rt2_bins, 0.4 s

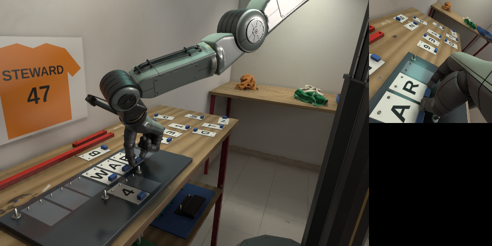R 585 273 36, 15 -5 -99, -33 -94 0, 15, tips 20 32 148, 21 78 150, 8 54 76, -13 48 73. Base. Camera 349 906 381, 15 -93 -33, -98 -18 6

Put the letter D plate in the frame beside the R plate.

0 128 128 131 128 128 128 217 128 127 128 127 130 128 128 127 134 128 129 132 128 128 128
